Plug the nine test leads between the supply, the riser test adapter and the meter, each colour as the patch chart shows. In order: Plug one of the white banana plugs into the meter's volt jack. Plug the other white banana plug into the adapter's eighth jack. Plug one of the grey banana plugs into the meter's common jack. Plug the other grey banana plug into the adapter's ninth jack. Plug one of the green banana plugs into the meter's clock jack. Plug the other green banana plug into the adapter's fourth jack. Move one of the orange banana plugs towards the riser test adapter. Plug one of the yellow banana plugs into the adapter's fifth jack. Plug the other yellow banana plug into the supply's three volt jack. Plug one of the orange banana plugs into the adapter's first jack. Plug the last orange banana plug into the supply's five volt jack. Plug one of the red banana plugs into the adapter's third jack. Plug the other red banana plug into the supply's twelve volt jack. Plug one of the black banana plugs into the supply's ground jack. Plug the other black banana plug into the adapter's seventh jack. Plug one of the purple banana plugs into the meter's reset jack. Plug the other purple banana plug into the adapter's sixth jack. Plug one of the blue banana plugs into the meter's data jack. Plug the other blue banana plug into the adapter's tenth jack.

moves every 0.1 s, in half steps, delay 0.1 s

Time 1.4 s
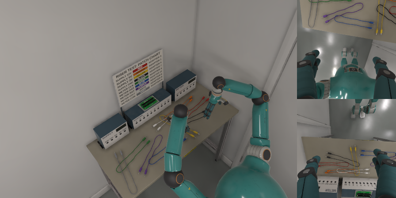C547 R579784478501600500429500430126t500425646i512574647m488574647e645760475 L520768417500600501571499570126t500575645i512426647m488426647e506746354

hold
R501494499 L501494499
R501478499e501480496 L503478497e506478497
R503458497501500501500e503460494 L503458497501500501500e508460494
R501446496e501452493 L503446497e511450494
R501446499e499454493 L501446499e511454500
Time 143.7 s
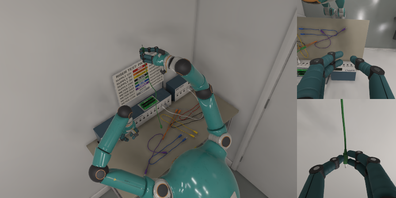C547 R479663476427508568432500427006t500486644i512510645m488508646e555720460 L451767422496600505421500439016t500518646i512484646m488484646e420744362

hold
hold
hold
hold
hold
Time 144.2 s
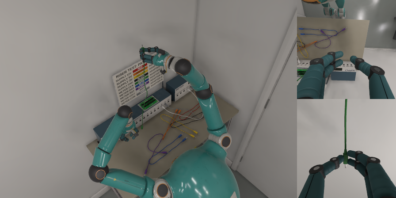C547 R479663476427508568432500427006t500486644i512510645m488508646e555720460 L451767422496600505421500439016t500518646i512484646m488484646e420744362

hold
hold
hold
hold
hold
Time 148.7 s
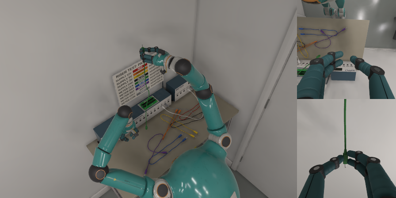C547 R479663476427508568432500427006t500486644i512509645m488508646e555720460 L451767422496600505421500439016t500518646i512484646m488484646e420744362

hold
hold
hold
hold
hold
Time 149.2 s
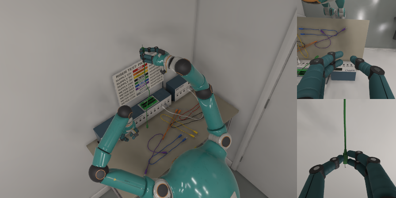C547 R479663476427508568432500427006t500486644i512509645m488508646e555720460 L451767422496600505421500439016t500518646i512484646m488484646e420744362

hold
hold
hold
hold
hold
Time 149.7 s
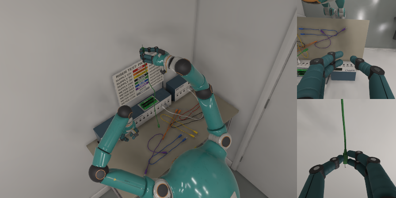C547 R479663476427508568432500427006t500486644i512509645m488508646e555720460 L451767422496600505421500439016t500518646i512484646m488484646e420744362

hold
hold
hold
hold
hold
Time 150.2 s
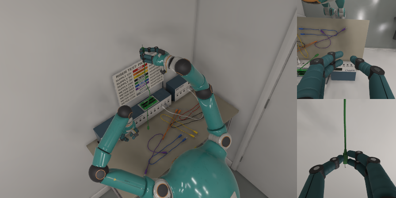C547 R479663476427508568432500427006t500486644i512509645m488508646e555720460 L451767422496600505421500439016t500518646i512484646m488484646e420744362

hold
hold
hold
hold
hold
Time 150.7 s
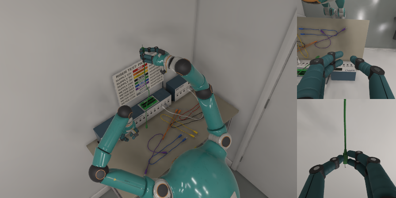C547 R479663476427508568432500427006t500486644i512509645m488508646e555720460 L451767422496600505421500439016t500518646i512484646m488484646e420744362

hold
hold
hold
hold
hold
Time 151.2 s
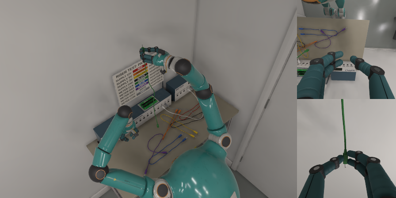C547 R479663476427508568432500427006t500486644i512509645m488508646e555720460 L451767422496600505421500439016t500518646i512484646m488484646e420744362

hold
hold
hold
hold
hold
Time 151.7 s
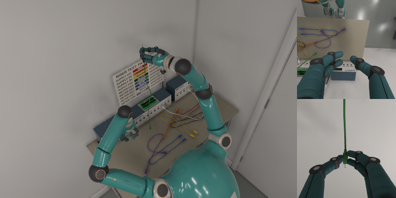C547 R479663476427508568432500427006t500486644i512509645m488508646e555720460 L451767422496600505421500439016t500518646i512484646m488484646e420744362

hold
hold
hold
hold
hold
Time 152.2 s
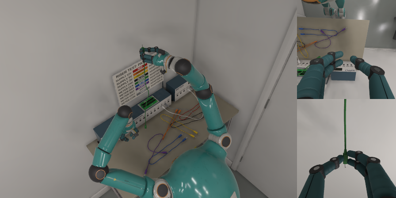C547 R479663476427508568432500427006t500486644i512509645m488508646e555720460 L451767422496600505421500439016t500518646i512484646m488484646e420744362

hold
hold
hold
hold
hold
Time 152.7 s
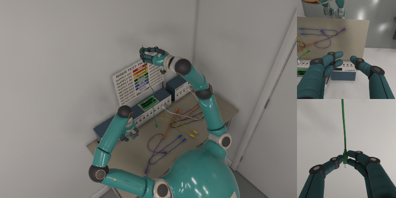C547 R479663476427508568432500427006t500486644i512509645m488508646e555720460 L451767422496600505421500439016t500518646i512484646m488484646e420744362

hold
hold
hold
hold
hold
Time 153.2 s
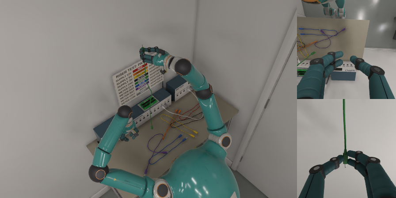C547 R479663476427508568432500427006t500486644i512509645m488508646e555720460 L451767422496600505421500439016t500518646i512484646m488484646e420744362

hold
hold
hold
hold
hold
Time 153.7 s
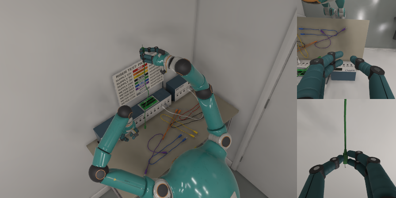C547 R479663476427508568432500427006t500486644i512509645m488508646e555720460 L451767422496600505421500439016t500518646i512484646m488484646e420744362

hold
hold
hold
hold
hold
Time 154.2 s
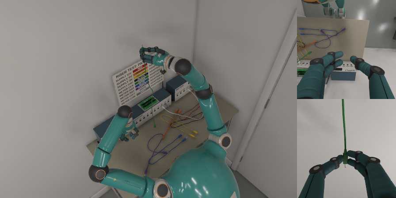C547 R479663476427508568432500427006t500486644i512509645m488508646e555720460 L451767422496600505421500439016t500518646i512484646m488484646e420744362

hold
hold
hold
hold
hold
